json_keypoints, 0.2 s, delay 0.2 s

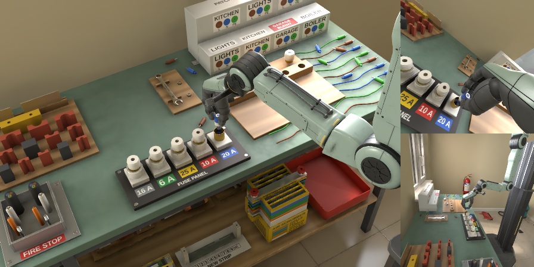R 520 112 111, 0 0 -100, 100 -1 0, 13, tips 19 39 148, 31 72 150, 8 72 150, -13 51 67. Base. Camera -283 536 975, 64 -29 -71, -47 -88 -6
{"arm": {"points": [519.8, 112.5, 230.8, 503.1, 112.6, 110.8, 536.4, 112.2, 110.8], "thumb": [19.1, 39.5, 148.5], "index": [30.7, 72.0, 149.9], "middle": [7.6, 71.8, 149.9], "ring": [-13.5, 51.3, 67.5]}, "base": [0.0, 0.0, 0.000]}

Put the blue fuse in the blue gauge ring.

{"arm": {"points": [518.3, 112.1, 206.9, 508.3, 112.2, 86.9, 528.3, 112.0, 86.9], "thumb": [20.4, 49.3, 146.0], "index": [29.7, 66.8, 148.2], "middle": [7.5, 66.7, 148.0], "ring": [-13.4, 50.5, 68.0]}}
